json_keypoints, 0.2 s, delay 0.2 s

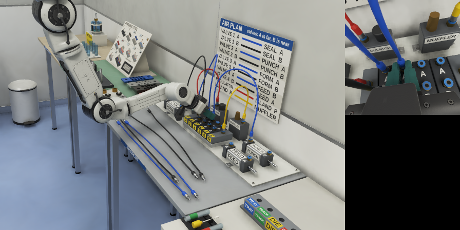R 931 -242 933, 72 -33 -61, -41 -91 1, 12. Base. Camera -377 -982 1615, 73 53 -42, 61 -79 5
{"arm": {"points": [844.4, -202.6, 1006.0, 937.4, -227.2, 932.4, 924.3, -256.6, 932.8]}, "base": [0.0, 0.0, 0.000]}

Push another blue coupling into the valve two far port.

{"arm": {"points": [844.7, -202.6, 1006.6, 940.7, -220.3, 933.0, 921.4, -263.5, 933.5]}}
